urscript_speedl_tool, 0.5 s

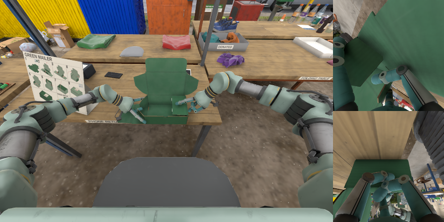R 129 525 441, -52 85 0, -43 -26 -86, 56, tips 0 7 134, -18 -10 95, -78 22 148. L -147 577 468, 71 71 4, -71 70 9, 138, tips 0 -29 109, 87 -49 137, -91 -48 136. Base. Head 0 50. Camera 1379, 0 77 64, 100 0 0

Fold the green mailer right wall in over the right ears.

speedl(in_tool([-0.005, 0.002, -0.014, 0.43, 0.63, 0.34]), a=5) # right
rq_move(158) # right
set_thumb([0.000, 0.000, 0.000]) # right
set_index([0.000, 0.000, 0.000]) # right
set_middle([0.000, 0.000, 0.000]) # right
speedl(in_tool([0.000, 0.001, 0.000, 0.00, 0.00, 0.00]), a=5) # left
rq_move(34) # left
set_thumb([0.000, 0.000, 0.000]) # left
set_index([0.000, 0.000, 0.000]) # left
set_middle([0.000, 0.000, 0.000]) # left
set_base([0.000, 0.000, 0.000])
set_head([0.00, 0.00])
